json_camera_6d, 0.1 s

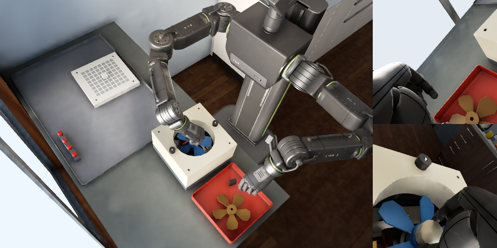R 31 59 1165, -5 52 85, 99 16 -4, 16, tips 13 19 104, 13 57 105, 6 37 59, -8 34 52, -17 33 47. L 200 197 986, -5 53 85, 88 -38 29, 24, tips 12 -14 104, 12 -65 105, 6 -37 62, -8 -34 55, -18 -33 50. Base. Camera 1138, 5 -52 -85
{"right": {"position": [0.031, 0.059, 1.165], "rotation": [0.160, -0.839, 0.520, 0.986, 0.161, -0.044], "gripper": 0.016, "thumb": [0.013, 0.019, 0.104], "index": [0.013, 0.057, 0.105], "middle": [0.006, 0.037, 0.059], "ring": [-0.008, 0.034, 0.052], "little": [-0.017, 0.033, 0.047]}, "left": {"position": [0.200, 0.197, 0.986], "rotation": [-0.474, -0.761, 0.443, 0.879, -0.380, 0.288], "gripper": 0.024, "thumb": [0.012, -0.014, 0.104], "index": [0.012, -0.065, 0.105], "middle": [0.006, -0.037, 0.062], "ring": [-0.008, -0.034, 0.055], "little": [-0.018, -0.033, 0.050]}, "base": [0.000, 0.000, 0.000]}

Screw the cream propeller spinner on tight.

{"right": {"position": [0.029, 0.059, 1.165], "rotation": [0.639, -0.641, 0.426, 0.768, 0.570, -0.293], "gripper": 0.001, "thumb": [0.014, 0.034, 0.100], "index": [0.015, 0.044, 0.101], "middle": [0.006, 0.037, 0.056], "ring": [-0.008, 0.034, 0.050], "little": [-0.017, 0.033, 0.045]}, "left": {"position": [0.201, 0.197, 0.986], "rotation": [-0.474, -0.760, 0.444, 0.879, -0.380, 0.288], "gripper": 0.025, "thumb": [0.013, -0.014, 0.104], "index": [0.012, -0.065, 0.105], "middle": [0.006, -0.037, 0.062], "ring": [-0.008, -0.034, 0.055], "little": [-0.017, -0.033, 0.050]}, "base": [0.000, 0.000, 0.000]}
